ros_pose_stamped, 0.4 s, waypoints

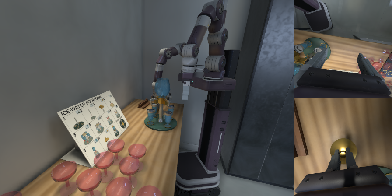R 370 -124 49, -13 -23 -96, -88 48 1, 21. L 326 374 308, 0 0 -100, 43 90 0, 94. Base. Camera 622 1030 507, -12 -95 -30, -99 12 1
right_pose: {position: {x: 0.3704, y: -0.1240, z: 0.0490}, orientation: {x: 0.504, y: -0.853, z: 0.065, w: 0.117}}
right_gripper: {position: 0.0206}
left_pose: {position: {x: 0.3255, y: 0.3739, z: 0.3083}, orientation: {x: 0.219, y: 0.976, z: 0.002, w: 0.001}}
left_gripper: {position: 0.0940}
base: {forward: 0.0000, left: 0.0000, turn_left: 0.000}

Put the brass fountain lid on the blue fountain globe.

right_pose: {position: {x: 0.3704, y: -0.1109, z: 0.1206}, orientation: {x: 0.596, y: -0.792, z: 0.078, w: 0.108}}
right_gripper: {position: 0.0000}
left_pose: {position: {x: 0.3250, y: 0.3742, z: 0.3084}, orientation: {x: 0.219, y: 0.976, z: 0.002, w: 0.001}}
base: {forward: 0.0000, left: -0.0002, turn_left: 0.000}
